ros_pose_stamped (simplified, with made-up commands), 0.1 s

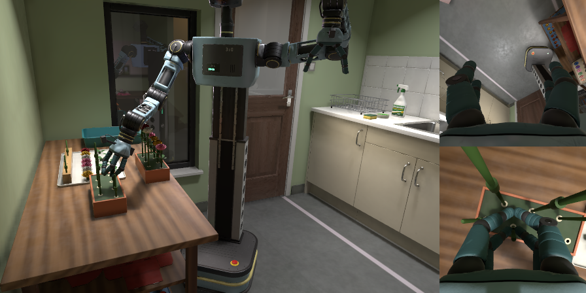R 612 -301 131, 41 -28 -87, -56 -83 0, 0, tips 19 -5 131, 19 9 131, -19 10 132, -19 -8 131. L 406 451 547, 0 0 -100, 0 -100 0, 112, tips 19 66 131, 19 -66 131, -19 -66 131, -19 66 131. Base. Camera 1543 379 578, -93 -24 -29, -26 96 3
right_pose: {position: {x: 0.6119, y: -0.3009, z: 0.1310}, orientation: {x: 0.923, y: -0.284, z: 0.247, w: 0.077}}
right_gripper: {position: 0.0000}
right_thumb: {thumb_x: 0.0186, thumb_y: -0.0047, thumb_z: 0.1310}
right_index: {index_x: 0.0186, index_y: 0.0086, index_z: 0.1309}
right_middle: {middle_x: -0.0186, middle_y: 0.0103, middle_z: 0.1316}
right_ring: {ring_x: -0.0186, ring_y: -0.0083, ring_z: 0.1314}
left_pose: {position: {x: 0.4056, y: 0.4512, z: 0.5467}, orientation: {x: 1.000, y: 0.000, z: -0.001, w: 0.000}}
left_gripper: {position: 0.1117}
left_thumb: {thumb_x: 0.0186, thumb_y: 0.0661, thumb_z: 0.1310}
left_index: {index_x: 0.0186, index_y: -0.0661, index_z: 0.1310}
left_middle: {middle_x: -0.0186, middle_y: -0.0661, middle_z: 0.1310}
left_ring: {ring_x: -0.0186, ring_y: 0.0661, ring_z: 0.1310}
base: {forward: 0.0000, left: 0.0000, turn_left: 0.000}

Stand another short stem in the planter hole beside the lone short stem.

right_pose: {position: {x: 0.6122, y: -0.3012, z: 0.1172}, orientation: {x: 0.923, y: -0.284, z: 0.247, w: 0.077}}
right_thumb: {thumb_x: 0.0186, thumb_y: -0.0033, thumb_z: 0.1304}
right_index: {index_x: 0.0186, index_y: 0.0059, index_z: 0.1294}
right_middle: {middle_x: -0.0186, middle_y: 0.0052, middle_z: 0.1299}
right_ring: {ring_x: -0.0186, ring_y: -0.0033, ring_z: 0.1297}
left_pose: {position: {x: 0.4061, y: 0.4509, z: 0.5467}, orientation: {x: 1.000, y: 0.000, z: -0.001, w: 0.000}}
base: {forward: -0.0002, left: -0.0001, turn_left: 0.000}
